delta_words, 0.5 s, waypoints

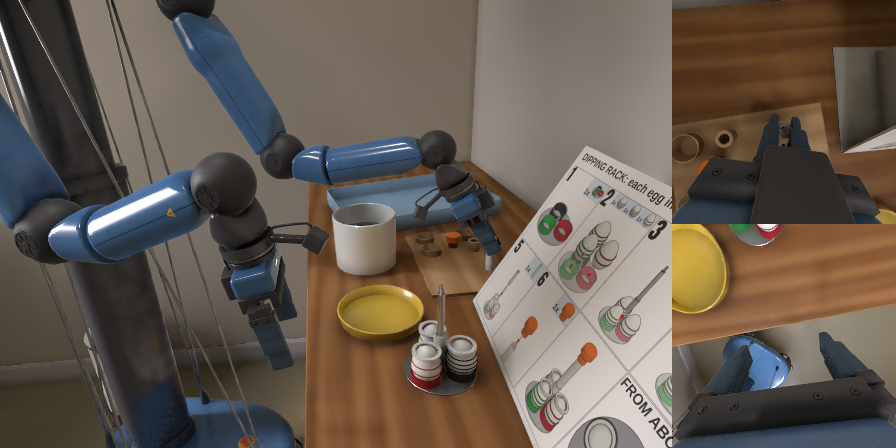R -99 366 495, 19 98 2, 4 1 -100, 94. L 283 401 790, 48 87 -14, -28 0 -96, 17. Base. Camera 463, -3 39 92, 100 7 0

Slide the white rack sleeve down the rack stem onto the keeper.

R right 0 L left 8 up 50 near 14 cw 3 close 4 B500500500
